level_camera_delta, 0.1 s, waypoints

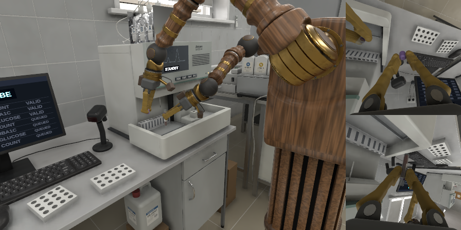R -35 277 823, -81 57 16, -21 -1 -98, 10. L -110 225 757, -25 97 6, -25 0 -97, 13. Camera 478, -1 32 95, 100 4 0

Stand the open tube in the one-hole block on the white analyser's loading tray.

R532500551500504500490 L438539450501499504487
